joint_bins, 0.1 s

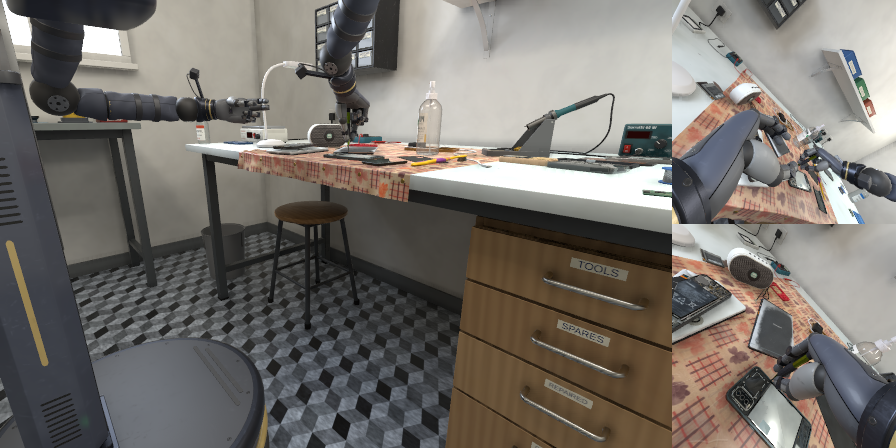R joints 84 22 -121 88 26 -35 89, 600 -19 817, 13 9 -99, 89 42 16, 4, tips 15 37 124, 25 56 126, 6 56 125, -10 41 60, -21 40 54. L joints -17 27 7 103 121 -36 -3, 470 230 905, 29 -96 0, -96 -29 0, 35, tips 15 -22 124, 24 -72 125, 6 -72 125, -10 -40 66, -22 -39 59. Torso joints 703. Base. Camera -69 -724 856, 63 72 -29, 75 -66 0

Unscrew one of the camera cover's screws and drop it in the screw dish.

132 127 122 125 131 142 118 0 128 128 128 127 127 127 128 128 128 128 128 128 128 129 127 128 128 128 128 128 128 128 92 128 128 128 128 128 128 128 128 128 128 128 128 128 128 128 128 128 128 128
